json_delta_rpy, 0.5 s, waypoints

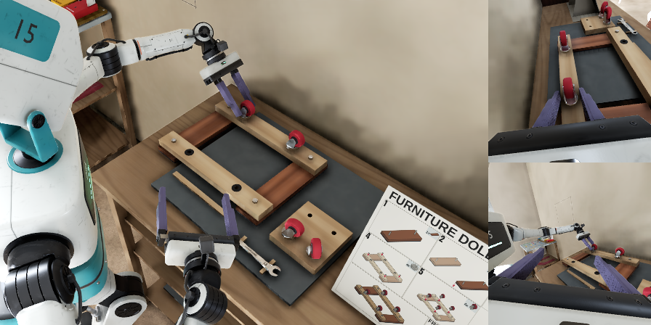R 353 -68 255, 15 99 -7, 94 -16 -29, 128. L 605 383 78, 33 -63 -71, -88 -47 0, 48. Base. Camera 250 -740 1076, 21 66 -73, 96 -29 1

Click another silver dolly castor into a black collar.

{"right": {"position": {"x": -0.1, "y": 0.2, "z": -0.2}}, "left": {"position": {"x": -5.4, "y": 7.3, "z": 29.0}, "rotation": {"roll": 0.1, "pitch": 0.2, "yaw": 0.0}}}
